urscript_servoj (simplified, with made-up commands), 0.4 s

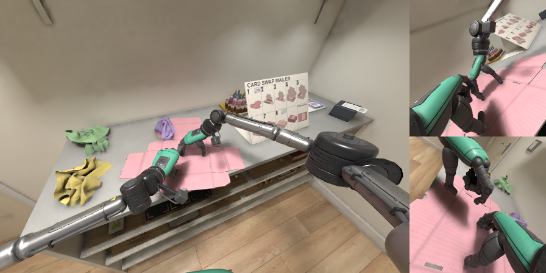R joints 80 25 -84 69 102 -54 -50, 570 -5 18, 2 1 -100, 12 99 1, 78, tips 15 0 125, 21 93 125, 4 94 126, -12 94 122, -27 95 107. L joints 39 49 -64 126 -12 -51 68, 491 49 58, 50 -19 -85, -79 30 -53, 31, tips 16 -15 110, 15 -80 113, 6 -43 74, -10 -40 66, -21 -39 60. Torso joints 230. Base. Head -6 33. Camera 150 -9 489, 75 -9 -66, -10 -99 1
right: servoj([1.3887, 0.4327, -1.4590, 1.1966, 1.7863, -0.9485, -0.8752])
right: rq_move(48)
right: set_thumb([0.015, 0.000, 0.125])
right: set_index([0.021, 0.093, 0.125])
right: set_middle([0.004, 0.094, 0.126])
right: set_ring([-0.012, 0.094, 0.122])
right: set_little([-0.027, 0.095, 0.107])
left: servoj([0.6769, 0.8617, -1.1099, 2.2068, -0.2053, -0.8907, 1.1903])
left: rq_move(172)
left: set_thumb([0.016, -0.015, 0.110])
left: set_index([0.015, -0.080, 0.113])
left: set_middle([0.006, -0.043, 0.074])
left: set_ring([-0.010, -0.040, 0.066])
left: set_little([-0.021, -0.039, 0.060])
set_torso([0.230])
set_base([0.000, 0.000, 0.0000])
set_head([-0.1017, 0.5789])

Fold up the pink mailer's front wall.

right: servoj([1.3893, 0.4290, -1.4616, 1.1909, 1.7844, -0.9507, -0.8733])
right: rq_move(47)
right: set_index([0.021, 0.094, 0.125])
right: set_middle([0.004, 0.093, 0.125])
left: servoj([0.5301, 0.6633, -1.2305, 2.2181, -0.6440, -0.9587, 1.2697])
left: rq_move(230)
left: set_thumb([0.017, -0.033, 0.103])
left: set_index([0.018, -0.062, 0.103])
left: set_middle([0.006, -0.043, 0.071])
left: set_ring([-0.010, -0.040, 0.063])
left: set_little([-0.021, -0.039, 0.057])
set_base([0.000, 0.000, -0.0001])
set_head([-0.0993, 0.5791])
